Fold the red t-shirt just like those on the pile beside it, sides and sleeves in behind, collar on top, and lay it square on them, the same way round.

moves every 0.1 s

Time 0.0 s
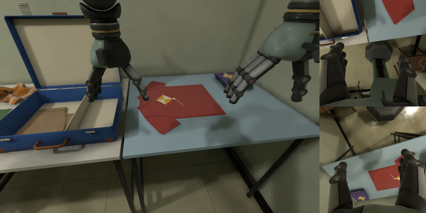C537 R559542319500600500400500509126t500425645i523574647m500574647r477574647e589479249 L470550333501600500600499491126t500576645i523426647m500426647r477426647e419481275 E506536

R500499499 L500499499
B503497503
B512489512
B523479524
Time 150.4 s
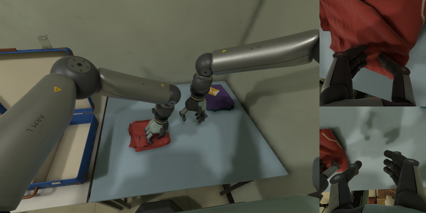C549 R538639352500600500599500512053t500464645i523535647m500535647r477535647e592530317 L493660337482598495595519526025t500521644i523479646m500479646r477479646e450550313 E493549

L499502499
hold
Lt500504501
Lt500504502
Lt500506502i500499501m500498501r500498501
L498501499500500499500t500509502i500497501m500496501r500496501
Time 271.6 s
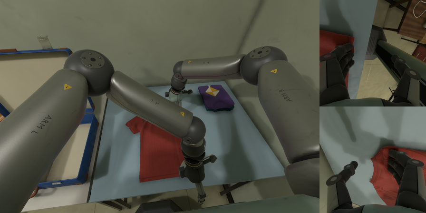C549 R517657395494596527521527406074t500453645i523545647m500545647r477545647e566551327 L533653280513594469528466410093t500556645i523446647m500445647r477445647e461545310 E493549

R501485497m500501500 L496484496t500498500i500503500m500502500r500502500
R501485496m500501499r500500499 L495486497500498501500t500498500i500504500m500504500r500505500
R502486496t500501500i500499500m500499499r500499499 L494487498501496501500i500504500m500505500r500505500
R503486496498502500500t500502500m500499499r500500499 L491488501501493502500t500499499
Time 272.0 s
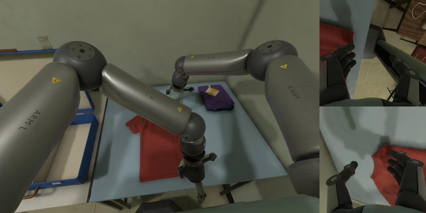C549 R518651394494596527521527406073t500453645i523545647m500544647r477545646e569547327 L531647279513595471532468411084t500552645i523450646m500450647r477450647e458541311 E493549

R503486494497504500500t500506500i500496500m500497500r500498500 L489489503501490503500t500498499i500504500m500504500r500504500
R504486491497505500500t500503500i500498500m500498500r500498500 L487490505501489504500t500497500m500503500
R506485488497505500500t500504500i500498500m500497500r500497500 L485490507501489504500t500497500i500504500m500504500r500504500
R507484484496505500500t500501500i500499500m500499500r500499500 L484489510502489504500t500496500
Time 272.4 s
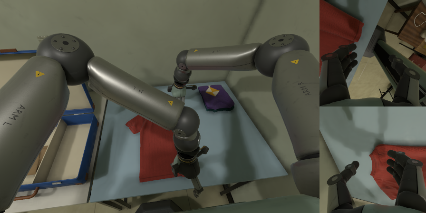C549 R521645389496597522513523404067t500457645i523543647m500542646r477543646e572543326 L525643282513596474549471418078t500550645i523454646m500454647r477454647e452537311 E493549

R508485481496506500500t500503500i500496500m500497500r500496500e508488497 L482489512502488504500t500496500i500504500m500504500r500504500
R508486479496506500500t500504500i500498500r500498500 L479491514502488504500t500496500r500503500
R508487477495506500500t500501500m500499500 L477491516502487504500i500504500m500504500r500504500
R509487475495506500500t500503500i500497500m500497500r500497500 L476492518502487504500t500497500i500504500m500504500r500504500
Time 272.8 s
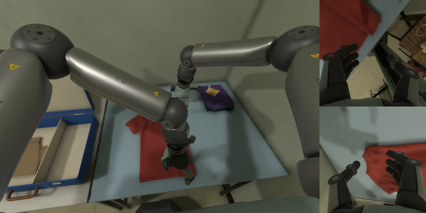C549 R525639380497599516504516401063t500459645i523541647m500540646r477541646e577538324 L516639289511597479565477428070t500546645i523458646m500458647r477458647e444533311 E493549

R508489473496506500500t500504500 L476493519502487504500t500497500i500505500m500505500r500505500
R507492473496506500500t500512499i500493500m500494500r500494500 L476494519502487505500t500495500
R505494473495507500500t500502500i500498500m500498500r500498500 L476494520502487505500t500495500i500504500m500504500r500504500
R503497473496510500500t500502500i500496500m500496500r500496500 L477496520502486504500t500495500i500504500m500504500r500504500
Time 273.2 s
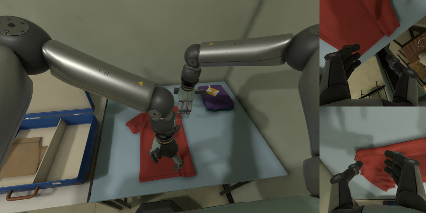C549 R528636369498599510494510401053t500465645i523536647m500536647r477537646e584536322 L505637299508598484580484442062t500542645i523462647m500462647r477462647e435530311 E493549

R501499472497512500500t500503500 L478498519502486504500t500495500i500505500m500505500r500505500
R498499470498513500500t500501500i500499500m500499500r500499500 L478499518501486504500t500495500
R496499469498514500500t500502500i500496500m500496500r500497500 L480499518501486503500t500495500i500504500m500504500r500504500
R494499466498515500500t500502500i500498500m500498500r500498500e502500499 L479499520502485502500t500495500i500503500m500503500r500503500e484496496
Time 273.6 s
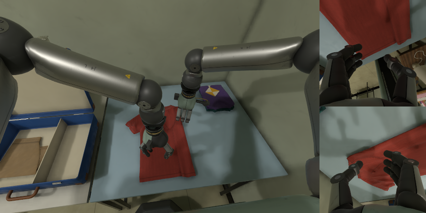C549 R527636356500600507473507404049t500467645i523533647m500533647r477534646e588537320 L496636308507599487592489461052t500537645i523467647m500467647r477467647e427529309 E493549

R492499465498515500500t500507499i500496500m500496500r500496500e501499499 L479500520502485502500t500495500i500504500m500504500r500504500e484498497
R490499464498515500500t500502500i500498500m500498500r500498500 L479500521502485502500t500495500e484501497
R489500464498515501500t500502500i500496500m500496500r500495500 L479500521502485502500t500495499i500503499m500503499r500503499
R488500465498515501500t500503500i500498500m500498500r500498500e495500502 L479500522502486502500t500499500i500501500m500501500r500502500
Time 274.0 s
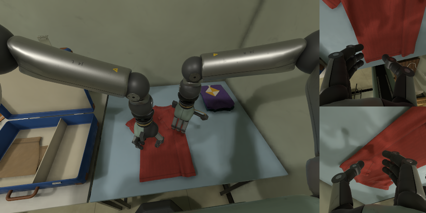C549 R524636340500600505452504413042t500470645i523530647m500530647r477531647e589537320 L487636318506599492598492483043t500532645i523470646m500471646r477470646e420528308 E493549

R487499465498515500500t500508498i500496499m500496499r500496499e488491503 L480501522502486502500t500497500i500504500m500504500r500504500
R486499466498515500500t500502500i500497500m500498500r500498500e487493504 L481501522502485502500i500501500m500501500r500501500
R486499468498514501500t500501500i500496500m500496500r500495500e489498503 L481501522502485502500t500490498i500504499m500504499r500504499
R485499469498515501500t500502500i500498500m500498500r500498500e489502504 L481501523502485503500t500498500i500502500m500502500r500502500
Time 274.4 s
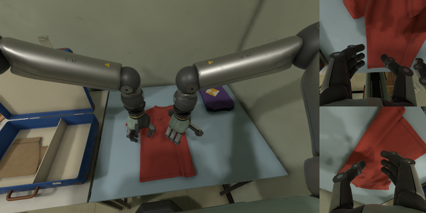C549 R518636326501600502434502425035t500474644i523526647m500527646r477527646e585534321 L478637328505600495600496506036t500527644i523473646m500473646r477473646e415529307 E493549

R485499472498515501500t500500501m500499500r500500501 L482501522502485503500t500496500i500504500m500504500r500504500
R484500473498514500500t500501501i500498500m500498500r500498500 L483501521502485502500t500497501r500504501
R483501475499513500500t500502500r500498500 L484502520502486502500i500504500m500504500r500504500
R481503476500512500500t500501500i500499500m500499500r500498500e476501506 L484502520502486502500t500496500i500504500m500504500r500504500
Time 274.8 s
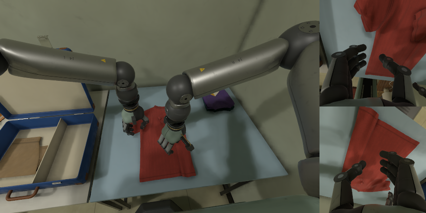C549 R511637314500600500419500441032t500475645i523525646m500525646r477525647e578536324 L471638338502600498596499528029t500524645i523477646m500477646r477477647e413531306 E493549

R478504475500512500500e470493506 L486501519502486502500t500496500i500504501m500504501r500504500
R476506476500512500500t500504500i500498500m500498500r500498500e465495505 L487502518501488502500t500498499i500499500m500499500r500501499
R476508477500512500500t500501500i500499500m500499500 L488504519501489502500t500493498i500502499m500503499r500504499
R476509478500512500500i500500501m500500501r500499500 L488508519500490501500t500500501i500501500m500501500r500500501
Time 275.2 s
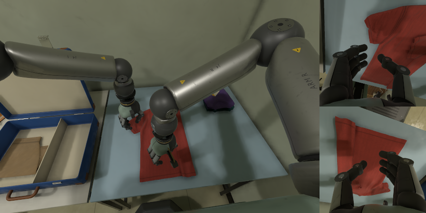C549 R500640304500600500410500457029t500477645i523524646m500524646r477524647e563535326 L465640347500600499589501546022t500520644i523479646m500479646r477481646e413533307 E493549

R476509481500511500500t500503499i500498500m500498500r500497500 L488511520500491501500t500496499i500503500m500503500r500502500
R477511482500511500500t500501500i500499500m500499500r500499500 L488515520500491501500t500493498i500505499m500505499r500504499
R479511484500511501500t500499500 L490517518500491501500t500501500i500501500m500501500r500501500
R482511487500511501500t500503499i500498499m500498499r500498499 L491517516500492501500t500503501r500499500
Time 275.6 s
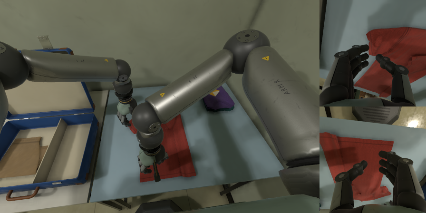C549 R490645297500600500404500473028t500477644i523523647m500523647r477522647e550541327 L460647356499600498582502557017t500517644i523482646m500483646r477483646e416538309 E493549

R485511490501510500500t500500501i500498500m500499500r500499500 L493517514500492501500m500498501r500498501
R488512492501508500500i500499500 L495517510500492501500
R489513494500506501500t500503500i500498500m500498500r500498500 L496516507500493501500
R491515496500504502500t500501500i500499500m500499500r500499500 L498515504500495501500
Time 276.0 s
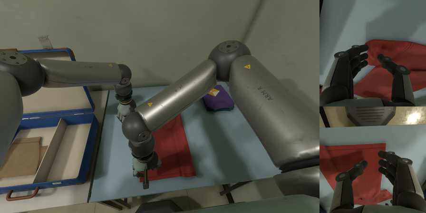C549 R485651294500600500401500484025t500479645i523521646m500522646r477521646e542547327 L458655360498600497575504566021t500520645i523481646m500481647r477481647e419545311 E493549

R493516497500502502500t500502500 L500513501500497501500
R495517497500502502500t500499500i500499500m500498500r500499500e497512500 L500512499500498501500
R495518497e496512500 L500511499
R496518498500501502500 L500511499
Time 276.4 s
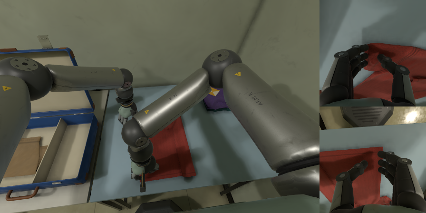C549 R482658293497600500401497487023t500479645i523520646m500520646r477520646e539552326 L457660361497600497573505568022t500520645i523481646m500481647r477481647e421549311 E493549

R497516498500501502500 L500509499
R499510498500501501500 L501505499
R500503499
hold
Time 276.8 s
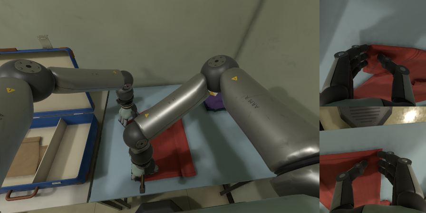C549 R481662293496600499401496488023t500478645i523520646m500520646r477520646e539556326 L457662361497600497573505568021t500520644i523481646m500481647r477481647e421551312 E493549

hold
R500501499 L500501499t500501501
R500503499t500501500i500499500m500499500r500499500 L500503499t500500501i500501501m500501500r500501500
Rt500503499 Lt500499500r500502500
Rt500507498i500497499m500497499r500497499 L500503498t500496499i500502499m500503499r500504499
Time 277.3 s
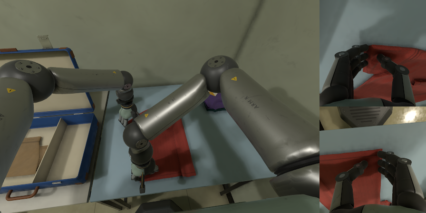C549 R481662293496600500401496488022t500479644i523519646m500519646r477519646e539556327 L457662361497600497573504568020t500519644i523481647m500482647r477482647e421551312 E493549

Rt500510497i500495499m500495499r500496499 Lt500494498i500503499m500504499r500504499
Rt500510497r500495499 Li500503499r500504499
Rt500510497i500495499m500495499r500494499 Lt500496499m500503499
Rt500506498i500496499m500496499
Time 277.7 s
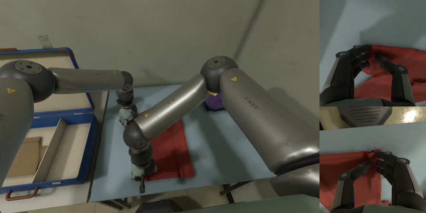C549 R481663293496600499401496488008t500489641i523515645m500515645r477515645e539556326 L458663361497600497573504568011t500514642i523484646m500485646r477486646e421551312 E493549

Rt500504499i500496499m500496499 Lt500496499i500503499m500503499r500503499
Rt500501501i500498500m500498500 Lm500503500
Lt500493498i500505499m500505499r500505499
Lt500493498
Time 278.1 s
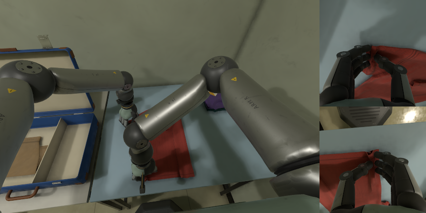C549 R481663293496600499401496488002t500492641i523512645m500512645r477512645e539556326 L457663361497600497573504568005t500511642i523487645m500488645r477488645e421551312 E493549

Rt500502500i500498500m500498500r500498500 Lt500491497i500505499m500505499r500505499
Li500504499m500505499r500504499
Rt500506498i500496499m500495499r500496499
R501501499i500496499r500496499
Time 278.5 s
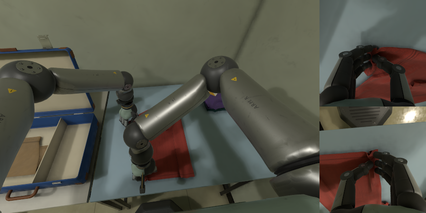C549 R481663293496600499401496488001t500493642i523509644m500511645r477510644e539556326 L457663361497600497573505568000t500507641i523492644m500489645r477493644e422551312 E493549

Rt500508497i500495499m500494499r500495499 Lt500493498i500503500m500506499r500503500
Rm500493498
Rt500509496i500496499m500492498r500496499 L501501499t500491496i500504499m500508498r500504499
Rr500496499 Lt500490496m500509498r500504499
R500501499 Lt500491496r500503499
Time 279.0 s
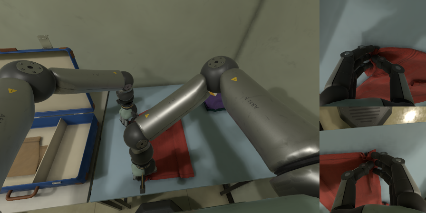C549 R481663293496600500401496488000t500494642i523505643m500512645r477505644e539556326 L457663361497600497573505568000t500506642i523495644m500488646r477496644e422551312 E493549

Rt500511494i500497499m500490497r500497499 Lt500489495i500503499m500510497r500503499
Rt500515492i500495498m500488496r500495498 Lt500485492i500505498m500513496r500505498
Rm500487496 Lt500484491i500505498m500514496r500506498
Rt500516492 Lt500484491m500514495
Rt500516491r500497499 Lt500484491i500503499m500515495
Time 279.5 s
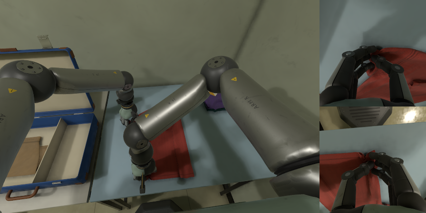C549 R481663293496600500401496488000t500495642i523501642m500512646r477501642e539556326 L457663361497600497573505568000t500505642i523499642m500488646r477500643e422551312 E493549

Ri500498499r500497499
Rm500485495
hold
Rt500516491i500498500
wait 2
R499499499 L498499499
R497497499i500498499 L495496499
R496495499t500516491r500498499 L493493500t500484491
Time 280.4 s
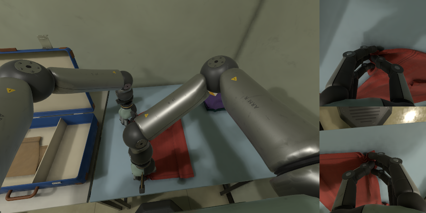C549 R480662293496600499401496488000t500496642i523500642m500513646r477500642e539556326 L456662361497600497573505568000t500504642i523500642m500487647r477501642e421551311 E493549

R495494498r500498499 L493491500501500499500i500502500m500517494r500502499
R495494498500500499500m500483494 L494491500501500497500t500485491r500503499
R495494498500500497500i500499500r500497500 L494492500501501496500
R495495499501500497500t500514492 L493494500502501495500t500485491i500502499
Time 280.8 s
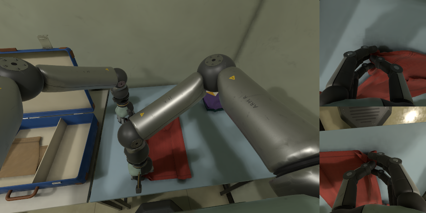C549 R478660292498600499401498488000t500498641i523498642m500514647r477499642e536555326 L454659361500600498574501567000t500503641i523501642m500486647r477502642e416548310 E493549

R494496499501500497500i500499500m500482494 L493495500502501495500
R495496499501500496500i500499500 L493496500501501496500m500519493
R496497498500500497500t500514492i500498500m500481493r500498499 L495496500501500496500r500503499
R496498499500500498500m500480493r500497499 L496497500501500496500
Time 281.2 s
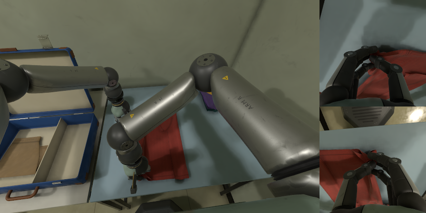C549 R476658292503600500401503488000t500499641i523497642m500514648r477498643e531553324 L451657362507600500574494567000t500502641i523502642m500486648r477502643e409548308 E493549

R497498499501500498500 L497498500501501497500t500486492
Rt500514491 Li500501500
Rt500515491i500499499m500479492 Lm500520492
R501500499r500497498 Li500501500r500503498
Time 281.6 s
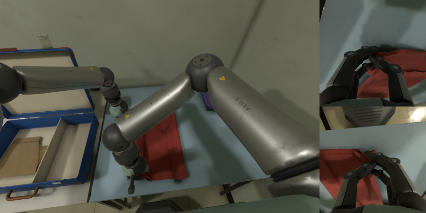C549 R475658292505600501401505488000t500499641i523496642m500514649r477498643e528553323 L450657362510599501575492566000t500501641i523503642m500485648r477502643e406548307 E493549

Lm500521492
Lt500486492i500501500
hold
Rr500498499 L501499499r500503499
L502499499i500502500
Li500502499m500522491r500504499
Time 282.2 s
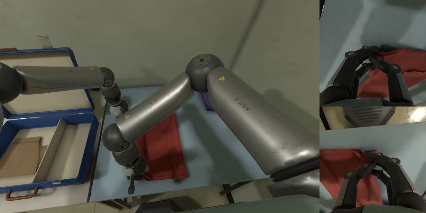C549 R475658292505600501401505488000t500499641i523495641m500514649r477497642e528553323 L450657362510600501575492566000t500500641i523503642m500485649r477502643e406548307 E493549

hold
Lr500504498
Lt500486492
R501498499 L502497499500501500500
R502497499499500502500 L504492500501503501500
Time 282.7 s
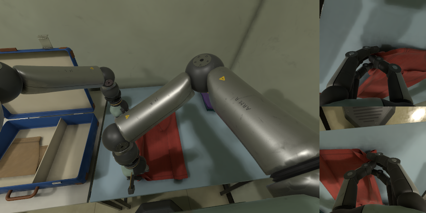C549 R475658292505600501401505488000t500499641i523495641m500514649r477497642e528553323 L451656362510600501576492565000t500499641i523505641m500485649r477503643e407548307 E493549

R503496500499500503500 L506487501501505501500e509489503
R504496499500500504500 L508486501501506502500t500486491m500523491r500504498e509489503
R504496499500500504500 L509487500501506502500e510492503
R504496499499500504500 L509487500500507502500
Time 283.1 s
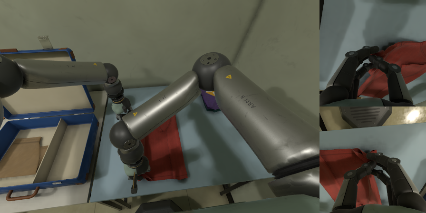C549 R476657292499600500401499488000t500499641i523495641m500514649r477497642e533553325 L454651363507600502581493558000t500499641i523505641m500485649r477504642e409544307 E493549

R504495500499500505500 L511485501501507502500
R505496499500500505500 L512487500501507502500i500501500
R506496500500500505500 L514487501501508502500
R506496500499500505500 L515488501501509502500
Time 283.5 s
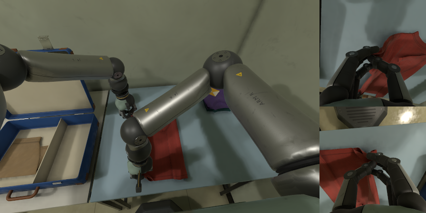C549 R478655292491600499401491487000t500499641i523495641m500514649r477497642e540553327 L459646363505600502588495547000t500496639i523506641m500485650r477505642e414539309 E493549

R507497500499500506500 L517489501501511503500t500489494m500523490
R508497499499500507500 L519490501501512504500
R509497499499500507500e528500504 L522490501502512504500
R509497499499500507500 L524490501502512504500t500489493i500501500m500524490r500503499
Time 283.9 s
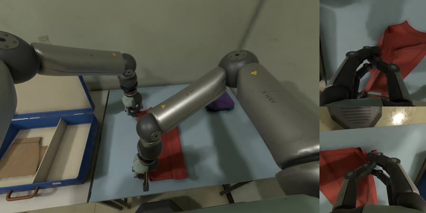C549 R481654293481598498403481488000t500499641i523495641m500515649r477497642e551553328 L467641364500600504595499531000t500496639i523506641m500485650r477505642e423535310 E493549

R508497499499500508500 L524492500502513505500
R509498499499500508500 L525494500502513505500
R509499499499501507500 L525496501502513504500m500525490
R509500499499501507500 L525499501503514504500r500502499
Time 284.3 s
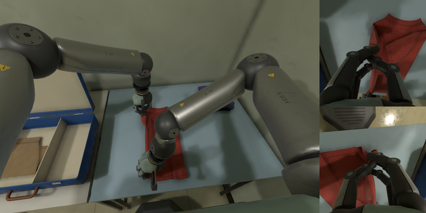C549 R484653293470595496405470489000t500500641i523495641m500515649r477496642e564555328 L478639365494599508599505511000t500495639i523507641m500485650r477507641e435533311 E493549

R509501499498500508500 L524503500505515505500i500501500
R509503500498501508500 L524506499505515505500t500489493
R509504499499501507500 L524508499505514504500e523508501
R508504499499501507500 L523510500505514504500r500501500e520512501
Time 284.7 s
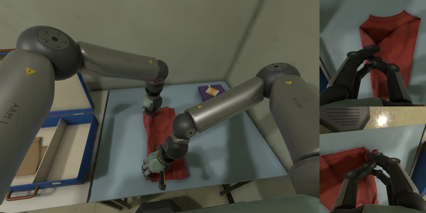C549 R488655293459591495409459491000t500500641i523495641m500515649r477496642e579560325 L489643365489598517599513489000t500495639i523507641m500485650r477508641e445534311 E493549

R506504499499501507500 L520510500505514504500m500525489e517514501
R506505499499501507500 L518510499505513503500t500489493e513514501
R505504500499501506500 L515510499504511503500e511515501
R505503500499501504500 L513511499504509502500e507519502
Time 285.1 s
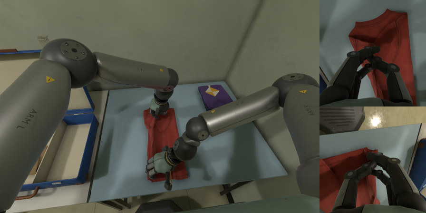C549 R491657294451587494413451493000t500500641i523495641m500515649r477496642e592565320 L496648366488596525594519472000t500495639i523507641m500485651r477509641e451540312 E493549

R505504500500500503500 L512512499504508501500e504520502
R503504499500500503500 L509512499503507501500e502519501
R502503499499501503500 L508512499503507501500t500488493i500501500e503518501
R503503499499501503500 L508512499503507501500e502519501
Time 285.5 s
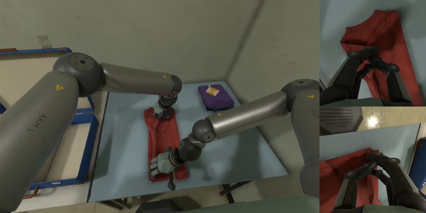C549 R492658294447584493416446494000t500500641i523495641m500515649r477496642e598568316 L501653366489594531590523463000t500495640i523508641m500485651r477509641e453548312 E493549

R502503500500500503500 L507511499503506501500m500526489r500501500e501519501
R502503499500500503500e505503495 L505512498502505501500e501517500
R501502499e505502496 L503508498502504500500t500488492i500501500m500527489e501511500
L501503499501502500500r500501500
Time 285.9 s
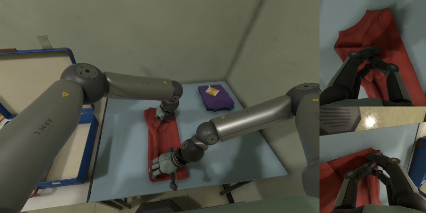C549 R493660294444583493418444494000t500500641i523495641m500515649r477496642e601569314 L503658366490593534587525457000t500494640i523508641m500484651r477510641e453554313 E493549

L499499499
Lt500487492i500501500m500528489r500501500
Lm500528488r500502499
Lt500486491i500502499m500529488
hold
L498499499
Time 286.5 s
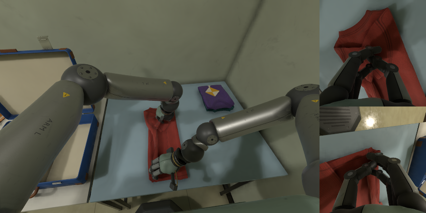C549 R493660294444583493418444494000t500500641i523495641m500515649r477496642e602570313 L503658366490593534587525457000t500495641i523510641m500484652r477512640e453554313 E493549

hold
hold
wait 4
L499499499
hold
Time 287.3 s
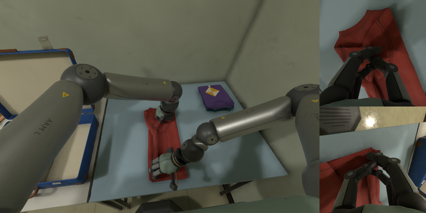C549 R493660294444583493418444494000t500500641i523495641m500515649r477496642e602570313 L503658366490593534587525457000t500494641i523511640m500484652r477512640e453554313 E493549

hold
R500500498500500495500 L500500498499500498500t500486490m500528488
R501500499501500490500t500511494i500501502m500480493r500501501 L501502497498500496500t500489492i500498501r500498501
R501500500502500488500t500500499i500509503m500488495r500508503 L502503496498500495500t500498498i500491504m500520492r500491504
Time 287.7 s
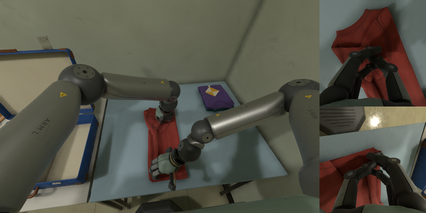C549 R494660294452588494413452493000t500500641i523496642m500515649r477496642e597568317 L504659366494594533588521457000t500496642i523510641m500484652r477511641e451554313 E493549

R501500500502500488500t500493503i500511505m500492497r500511505 L502502496497500496500t500506502i500489506m500516494r500488506
R503500499501500488500t500487504i500514504m500497498r500514504 L503501496497500496500t500512503i500486505m500511494r500485505
R504499499501500488500t500489504i500507503m500494497r500507503 L505501496498500495500t500507502i500493503m500514494r500493503
R503499500502500488500t500487503i500507501m500498498r500507501 L505500496497500495500t500506500i500494501m500506496r500493501
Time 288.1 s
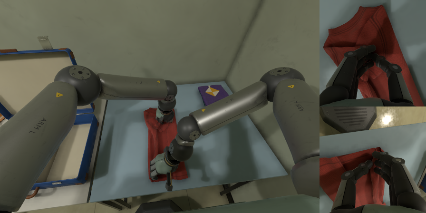C549 R496661294468595496406468493003t500489645i523508646m500511647r477509647e583563323 L506660364500596529589513456000t500506645i523497646m500492648r477498646e448555313 E493549

R503499500502500488500t500495501i500503500m500499499r500502500e464487511 L504499497497500495500t500500499i500499501m500506498r500499501
R504499500502500488500t500496500i500505500m500504500r500505500 L504499497497500494500t500503500i500496500m500501498r500496500
R505499500501500488500t500500499i500502500m500502500r500502500 L505499496497500494500t500502500m500501499
R506498500501500488500t500497499i500505500m500505500r500505500 L507498497497500494500t500505500i500494500m500498499r500494500
